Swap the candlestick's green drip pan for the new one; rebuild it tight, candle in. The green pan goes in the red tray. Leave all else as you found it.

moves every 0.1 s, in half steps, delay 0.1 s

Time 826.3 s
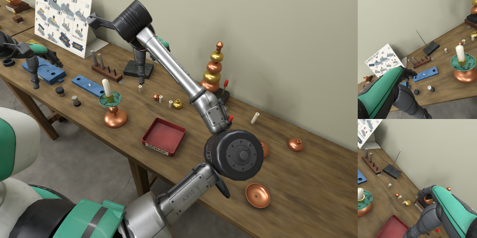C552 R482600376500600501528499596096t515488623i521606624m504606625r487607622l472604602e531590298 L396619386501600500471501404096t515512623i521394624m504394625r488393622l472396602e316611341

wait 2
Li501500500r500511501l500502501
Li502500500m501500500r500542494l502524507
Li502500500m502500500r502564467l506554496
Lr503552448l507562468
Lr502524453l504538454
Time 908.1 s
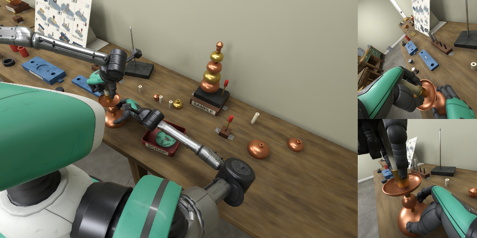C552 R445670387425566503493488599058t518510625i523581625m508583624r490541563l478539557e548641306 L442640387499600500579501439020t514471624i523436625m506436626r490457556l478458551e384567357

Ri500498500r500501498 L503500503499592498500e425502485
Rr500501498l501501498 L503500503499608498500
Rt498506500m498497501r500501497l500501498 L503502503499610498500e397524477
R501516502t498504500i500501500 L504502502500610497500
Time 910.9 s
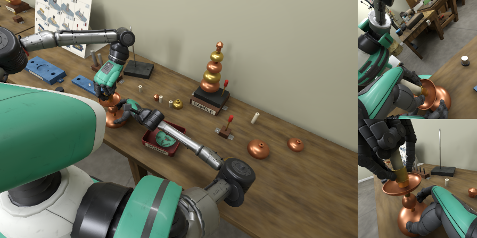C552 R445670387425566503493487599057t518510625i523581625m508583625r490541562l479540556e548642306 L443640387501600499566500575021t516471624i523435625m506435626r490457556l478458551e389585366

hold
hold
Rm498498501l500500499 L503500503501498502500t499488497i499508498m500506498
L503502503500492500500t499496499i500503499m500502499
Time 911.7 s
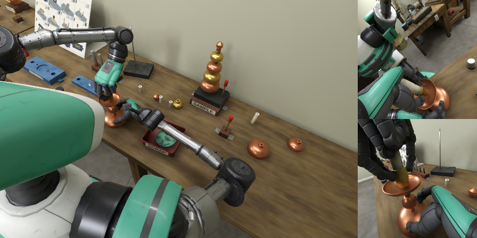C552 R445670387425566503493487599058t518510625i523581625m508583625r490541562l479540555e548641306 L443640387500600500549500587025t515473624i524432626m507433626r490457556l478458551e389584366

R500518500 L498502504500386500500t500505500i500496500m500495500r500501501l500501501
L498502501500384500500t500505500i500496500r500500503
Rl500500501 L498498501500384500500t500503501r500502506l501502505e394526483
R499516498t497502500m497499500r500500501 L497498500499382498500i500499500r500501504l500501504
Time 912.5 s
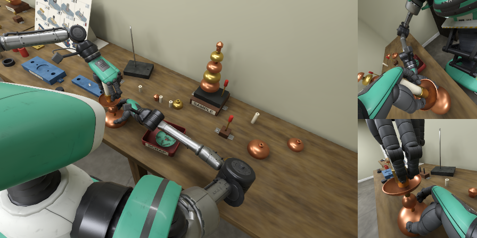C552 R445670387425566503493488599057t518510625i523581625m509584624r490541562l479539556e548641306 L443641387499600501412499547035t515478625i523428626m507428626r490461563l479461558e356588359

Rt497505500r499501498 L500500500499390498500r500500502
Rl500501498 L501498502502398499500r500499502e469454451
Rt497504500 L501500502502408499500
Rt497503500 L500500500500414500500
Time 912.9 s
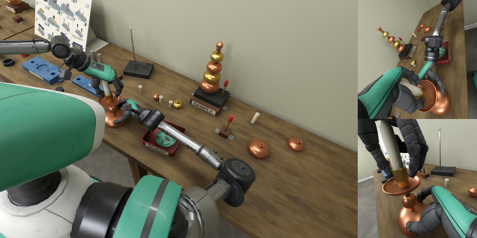C552 R445670387425566503493487599057t518510625i523580625m509584625r490541561l478540555e548641306 L443640387500600500403500474035t515478625i523428626m507428626r490460566l479461560e344581348

Rt497502500i500501500m498498501l501500501 L500500500500418500500e508466485
Rt497501500r500500501 L501500502500414500500e512490505
Rr500499502l501499502 L501502504500408500500e521506524
L500500506500400500500e543498535
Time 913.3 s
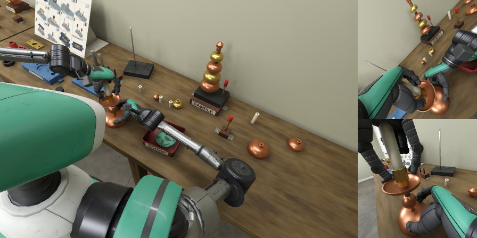C552 R445670387425566503493487599057t518510625i523581625m509583625r490541561l479540555e548641306 L443641387500600500434500425035t515478625i523428626m507428626r490460566l479461560e345574345

Rt497504499i500499500m498497500 L500500506500392500500
Rt497507499i500498500m498496500r500500499l500501499 L501498504501386502500
Rr500501498l500501498 L501500504500382503500e618448528
Rr500501497 L500500503500382503500
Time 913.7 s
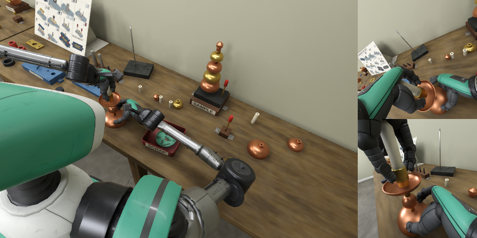C552 R445670387425566503493487599057t518510624i523580625m509583625r490541562l479540556e548641306 L443640387501600500503500400035t515478625i523428626m507428626r490460566l479461560e358571351

Rt497505500m497497500l500500498 L500500503500382503500e616472520
Rt497504500i500501500 L498500501498382501500
Rt497503500m497498501l501500500 L498502501498382501500e600492510
Rt497502500i500502500r500500501l501500501 L498502501498384501500
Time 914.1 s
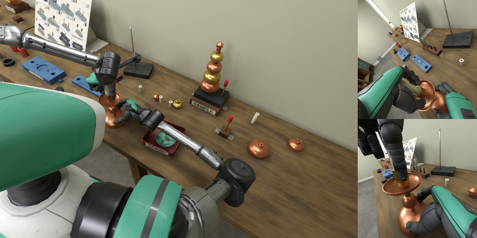C552 R445670387425566503493487599057t518510624i523580625m509584624r490541559l478540554e548641306 L443640387501600501575500434035t515478625i523428626m507428626r490459566l479461560e380565355

Rm498498501r500500502l501500502 L500500503498384501500e570514511
Rt497501500 L500500503498394501500
Rr500499502l500499502 L500500503498422501500
Rr500499502 L498502501500454500500
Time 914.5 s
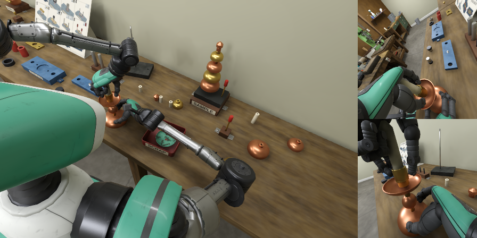C552 R445670387425566503493487599058t518510625i523581625m509583625r490541561l479540556e548641306 L443640387500600501600500504035t515478625i523428626m507428626r490459566l479461560e394567357

L498502501500480500500
Rt497503500
hold
Rr500500499
Lt500496500i501502500m500502500
L498500501t500493500i501506500m500506500
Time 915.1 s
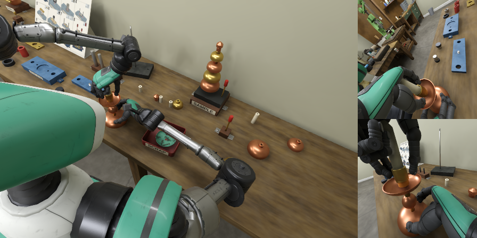C552 R445670387425566503493487599057t518510625i523581625m509583625r490540563l478539557e548641306 L443640387500600500598500518035t515478625i523428626m507428626r490459566l479461560e396569358

L497500500i500506500
L497500500500502500500t500494500i500506500m500506500
Lt500499499i500506499m500501499
Lt500495499i500502500m500502499r500500499
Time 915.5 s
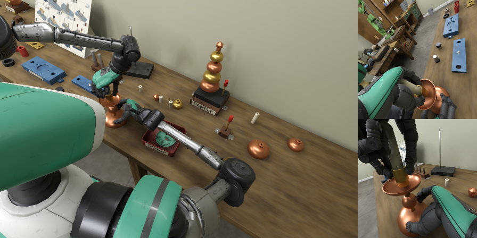C552 R445670387425566503493487599058t518510625i523581625m509583625r490540562l478539557e548641306 L443640387500600501598500518024t515473625i524434626m507433626r490459566l479461560e395569358

L501502502499502498500t501489497i499504499m499505498r500500498l500499498
L501502502499504498500t501483495i498507498m499508497r500500497l501500497
L500500503500508500500r500500497l501500497
L500500503500524500500t500484495i499509497m500508497r500500497l501500497
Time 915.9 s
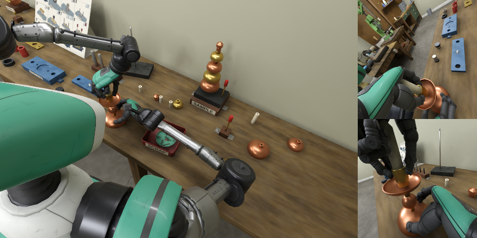C552 R445670387425566503493487599058t518510625i523581625m509583625r490540562l478539557e548641306 L443640387501600500599499515022t516471624i524434626m506434625r490460564l479461558e395569358

L500500503500546500500r500500497
L498500501500574500500r500500497l500500498e476478487
L501500502500596500500t501484495r500500497l500500498
L501500502500610500500t501482495i498509498m500509497l500500498
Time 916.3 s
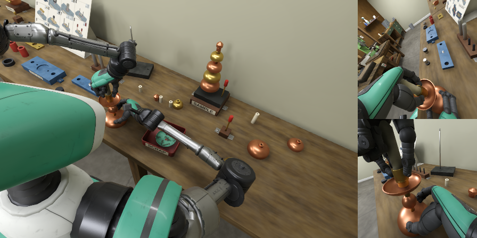C552 R445670387425566503493487599057t518510625i523581625m509583625r490540562l478539557e548641306 L443641387500600500597500477021t515471624i524435625m506434625r490460561l479461555e392567357

L501500502499614498500r500499497l500499498e425486482
L501500502499616498500l500499498
L501502502500614500500e399504480
L501502502500614500500r500499498l500499499
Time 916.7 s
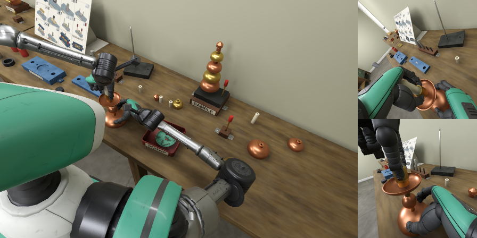C552 R445670387425566503493487599057t518510625i523581625m509584625r490540562l478539557e548641306 L443640387500600500552500414021t514471624i524435626m506434625r490459558l479460552e378564354

L503502500499614498500e381552486
Rl501501499 L503502500499616498500
L501502502499614498500t504483495i499509497r499499499l500499499
Ri500499500 L503502500500608500500
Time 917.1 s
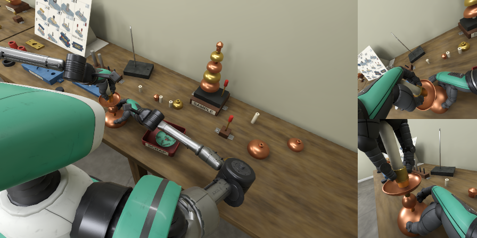C552 R445670387425566503493487599058t518510625i523581625m509583625r490540562l479540556e548641306 L442640387500600500474500403021t513471624i523435626m506434625r490458556l478459551e355572351

Rt497504500m498498501r500501499 L503502500499602498500
L503502500499598498500
Rt497503500 L503502500499596498500
L503504500499596498500e490560516
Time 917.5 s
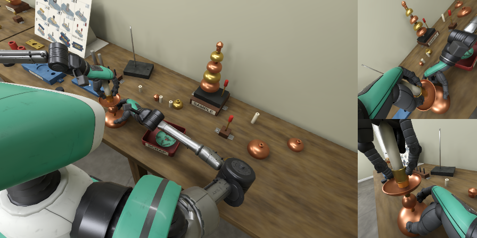C552 R445670387425566503493487599057t518510625i523581625m509583625r490541561l479540556e548641306 L442640387500600501418500443021t514472624i523436625m506435625r490458556l478458551e342585347

Rt497502500i500501500 L503504500499602498500e509566532
Rr500500501 L501504502497608500500
Rt497501500m498499501l500499501 L503504500497612500500
Rt497502500 L503504500497616500500
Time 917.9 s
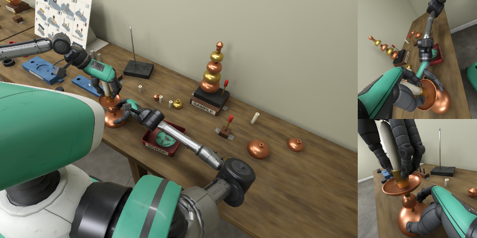C552 R445670387425566503493487599058t518510625i523581625m509583625r490541562l479540556e548641306 L442640387500600501401500511021t516472625i524436625m506436625r490458556l478458551e343595352

Rt497503500m498498500 L503504500497616500500t501481494i499507498m500506498r500499500e585510557
Rt497504500i500499500r500500499l500500499 L503502500497618503500
Rl500501499 L503502500497618503500
Rt497505500m498497501r500500498l500501498 L503502500497618503500e602494537
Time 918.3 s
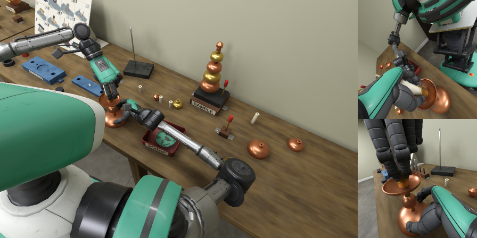C552 R445670387425566503493488599057t518510625i523581625m509584624r490541562l479539556e548641306 L442640387501600502439499579021t516472624i524436625m507435625r490457556l478458551e358598362

L502502499497616503500
Rt497504500 L502502499498616504500e595486519
L503502500497616503500e589466509
Rt497503499m497498500 L503500500500614503500e580430495
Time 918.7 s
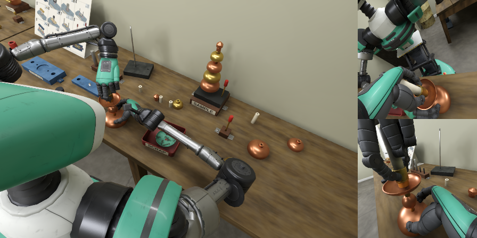C552 R445670387425566503493487599057t518510625i523581625m509583625r490541560l478540555e548641306 L442641387501600501514499599021t516472624i524435625m507435625r490457556l478458551e377597368

Rt497504499m497497500l501500501 L500500500500590503500e559430486
Rt497505499l501500500 L500500500498562504500t499482495i498510497m499508497e538450486
Rt497504500 L500500500498532504500
Rt497503500m498497501 L500500500
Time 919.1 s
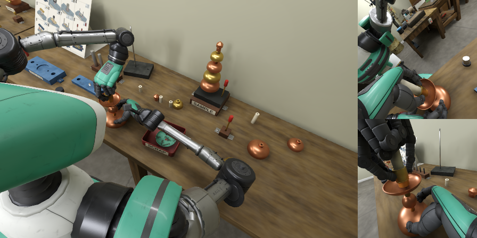C552 R445670387425566503493487599057t518510624i523581625m509584624r490541560l479540555e548642306 L443641387501600500564499577021t516471624i524435625m506435625r490457556l478458551e388586367

Rt497502500i500501500m498498501r500500501l500500501
hold
Rt497501500r500500502
Rl500499501 Lt499490498i499505499m500504499
Rm498499501l500499502 L501500502500498500500t500499500i500501500m500501500
Rr500499501 L503500503500488500500t500501500i500499500m500499500
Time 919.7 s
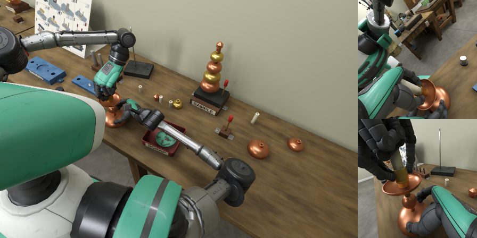C552 R445670387425566503493487599058t518509624i523581625m509583624r490541562l479540556e548641306 L442641387500600500566500575022t516472625i523435625m506435625r490457556l478458551e389585366

L503502503500470500500t500501500i500498500m500498500e494500500
Rr500500501 L500502503500444500500t500502500i500498500m500498500
L498502501500414500500t500503500i500498500m500497500e459502498
Ri500501500 L498500501500394500500t500505500i500495500m500496500r500501502l500501501
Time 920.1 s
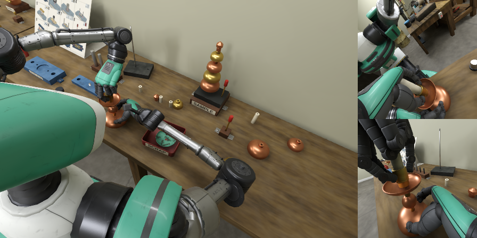C552 R445670387425566503493487599058t518510624i523581625m509584625r490540563l478539558e548642306 L443641387500600501543499590027t516474625i524432626m506433626r490457556l478458551e388585367

L498500501500386500500i500496500r500502506l501502505e426498490
L498502501499384498500t499502500i500498500r500501504l500502504e406512485
Rt497502500i500499500m498498501 L498502501499384498500r500503504l501502504e394528480
Rt497504500r500500499l501500499 L498502501499382498500r500502504l501501504
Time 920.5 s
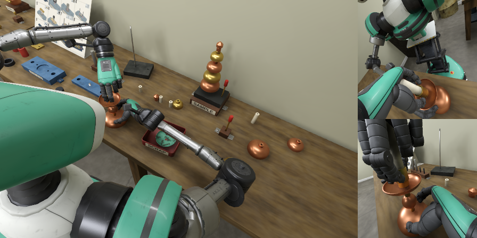C552 R445670387425566503493487599058t518510624i523582625m509583625r490541564l478539558e548641306 L443641387500600501466499594034t515478625i524428626m506429625r490459560l478460555e374586365

Rr500500498l501501498 L500500503502382499500
L501498502502384499500m501499500l500499503e408488447
Rt497503500 L500498500502384499500r500500502l500500502
Rt497502500 L500498500502388499500e435472442
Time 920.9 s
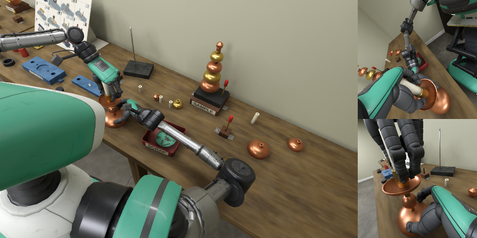C552 R445670387425566503493487599057t518510625i523581625m509583625r490541562l479540556e548641306 L443641387499600500408499540034t515478625i524428626m506429626r490461564l479461559e354588358

L500502500500396497500r500499501
Rt497501500i500501500r500500501l500500501 L501500502500404497500r500499501e475454455
Rm497499500 L501498502500410500500
L500498500500414500500e506454476
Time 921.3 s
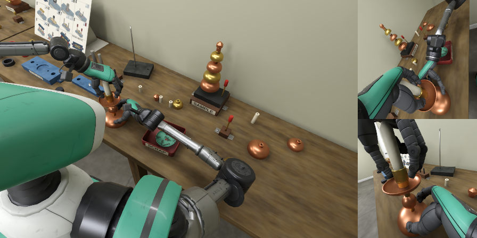C552 R445670387425566503493487599058t518510625i523581625m509583625r491541562l479540556e548642306 L443641387500600500405500469035t515478625i524428626m507428626r490460566l479461560e344582347

Rt497503500i500499500m498498500 L500502500500416500500e507486496
Rt497505500i500498500m498497501r499500499l500500499 L501502502500410500500e516502515
Rt497505500m498496501r499501498l500500498 L501500504500404500500e531506531
Rr500500497 L500500506500396500500e555490537
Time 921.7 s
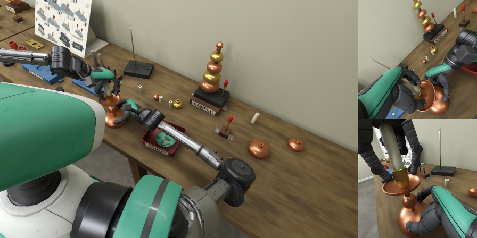C552 R445670387425566503493488599057t518510625i523581625m509584624r490541562l479540556e548641306 L443641387500600500439500421035t515478625i524428626m507428626r490460566l479461560e345576346

Rt497504500r500501498 L500500506500390503500
Rt497503500i500501500m498498501r500500499 L501498504500384503500
Rt497502500r500500501 L501500504500382503500e617452530
Rl500500501 L500502503501382502500
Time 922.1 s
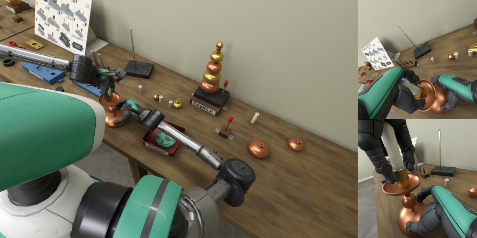C552 R445670387425566503493487599057t518510625i523580625m509584625r490541560l478540555e548641306 L443641387501600500511500401035t515478625i524428626m507428626r490460566l479461560e359572353

Rt497501500i500501500r500500502 L500502503500382503500e612478521
Rl501500502 L498502501498382501500e605484513
Rt497502500 L498500501498382501500
Rt497504499i500499500m498498500 L500500500498384501500e577512513
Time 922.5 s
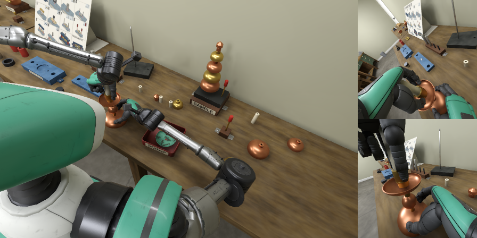C552 R445670387425566503493487599058t518510625i523581625m509583625r490541562l479540556e548641306 L443641387501600501580500440035t515478625i524428626m507428626r490460566l479461560e381566356

Rt497507499i500498500m497496500r500500499l500500499 L500502500497384503500e569510507
R498518501r500500498l500500498 L500502503498406501500e553500497
Rt497506500r500500497 L500498503500434500500
R500516500t497505500m498497501l500501498 L498500501500466500500
